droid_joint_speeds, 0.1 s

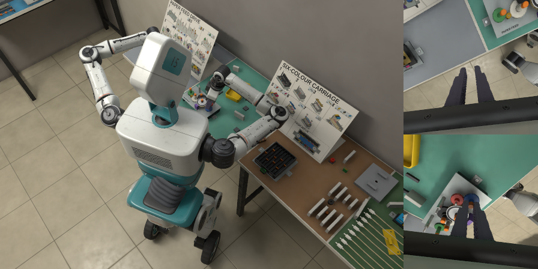R joints 79 29 -72 108 -91 89 164, 410 -22 881, 0 29 -96, -100 -6 -1, 11. L joints 116 49 -108 98 107 -90 2, 469 260 937, 0 0 -100, -69 -72 0, 19. Torso joints 274. Base. Camera -543 -473 2150, 50 27 -82, 40 -92 -6

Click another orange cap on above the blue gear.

[0.06, -0.01, 0.05, 0.01, 0.07, 0.05, 0.03, 1.00, 0.01, 0.01, 0.00, 0.03, 0.00, 0.00, 0.02, 0.86, 0.000, 0.000, 0.000, 0.00]
